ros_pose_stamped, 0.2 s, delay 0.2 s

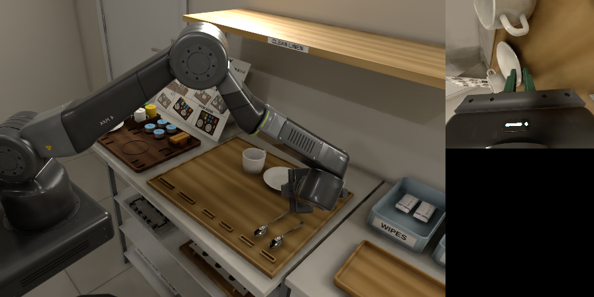R 563 -392 889, 55 57 -62, -43 -44 -79, 14. Base. Camera -119 -700 1459, 66 54 -52, 65 -76 4
pose: {position: {x: 0.5629, y: -0.3924, z: 0.8891}, orientation: {x: -0.832, y: 0.339, z: -0.164, w: 0.407}}
gripper: {position: 0.0138}
base: {forward: 0.0000, left: 0.0000, turn_left: 0.000}

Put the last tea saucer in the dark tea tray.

pose: {position: {x: 0.5634, y: -0.3926, z: 0.8896}, orientation: {x: -0.832, y: 0.339, z: -0.165, w: 0.406}}
gripper: {position: 0.0000}
base: {forward: 0.0000, left: 0.0002, turn_left: 0.000}
